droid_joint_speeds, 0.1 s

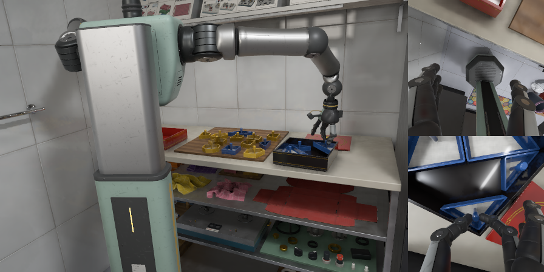R joints 75 85 -100 67 -63 11 59, 384 -703 81, 7 3 -100, 96 27 8, 10, tips 0 -15 145, 23 89 139, 0 13 146, -23 89 139. L joints 113 28 -127 132 -58 -1 -85, 371 135 166, 0 0 -100, -4 -100 0, 126, tips 0 76 145, 23 -74 147, 0 -74 147, -23 -74 147. Torso joints 786. Base. Camera -952 -377 495, 95 16 -27, 15 -99 -7

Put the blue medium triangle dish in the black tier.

[-0.14, -0.08, -0.04, -0.08, 0.17, 0.06, 0.04, 1.00, 0.000, 0.000, 0.000, 0.000, 0.000, 0.000, 0.000, 0.000, 0.000, 0.000, 0.000, 0.000, 0.00, 0.00, 0.00, 0.00, 0.00, 0.00, 0.00, 0.00, 0.000, 0.000, 0.000, 0.000, 0.000, 0.000, 0.000, 0.000, 0.000, 0.000, 0.000, 0.000, 0.000, 0.000, 0.000, 0.00]
